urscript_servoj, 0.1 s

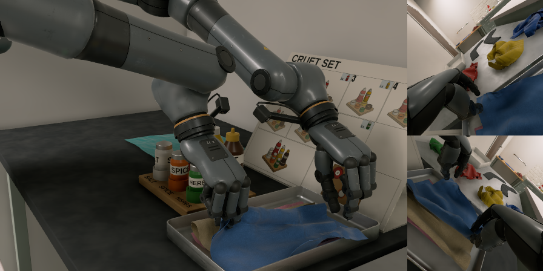R joints 76 21 -86 69 -130 79 -73, 575 24 55, -6 5 -100, 82 -57 -8, 0, tips 16 42 122, 24 54 123, 6 45 63, -14 43 56. L joints 74 35 -94 58 104 -18 -11, 753 91 76, 13 -10 -99, -75 64 -16, 7, tips 17 -30 123, 25 -63 125, 6 -44 75, -13 -40 67. Torso joints 708. Base. Camera 749 -626 390, -29 91 -28, 95 31 1
servoj([1.3204, 0.3730, -1.5039, 1.2122, -2.2671, 1.3738, -1.2709]) # right
rq_move(255) # right
set_thumb([0.016, 0.042, 0.122]) # right
set_index([0.024, 0.054, 0.123]) # right
set_middle([0.006, 0.045, 0.063]) # right
set_ring([-0.014, 0.043, 0.056]) # right
servoj([1.2944, 0.6043, -1.6410, 1.0044, 1.8093, -0.3066, -0.1865]) # left
rq_move(236) # left
set_thumb([0.017, -0.030, 0.123]) # left
set_index([0.025, -0.063, 0.125]) # left
set_middle([0.006, -0.044, 0.075]) # left
set_ring([-0.013, -0.040, 0.067]) # left
set_torso([0.708])
set_base([0.000, 0.000, 0.0000])

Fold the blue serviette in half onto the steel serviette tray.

set_thumb([0.019, 0.056, 0.116]) # right
set_index([0.023, 0.040, 0.117]) # right
set_ring([-0.013, 0.043, 0.056]) # right
servoj([1.2629, 0.5497, -1.5924, 0.9256, 1.8182, -0.3130, -0.2492]) # left
set_thumb([0.017, -0.030, 0.124]) # left
set_base([0.000, 0.000, -0.0003])
